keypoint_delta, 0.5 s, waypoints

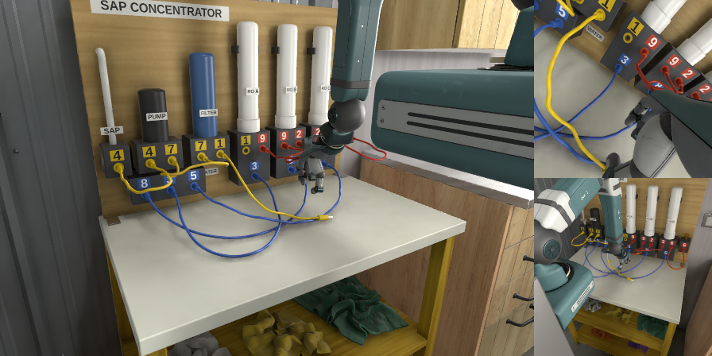R 107 314 849, -5 100 -2, -33 0 94, 31, tips 16 14 110, 16 77 109, 6 43 74. Camera 404, 0 32 95, 100 -1 0

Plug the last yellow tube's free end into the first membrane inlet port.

R524526504516500527527500485t502515496i502486499
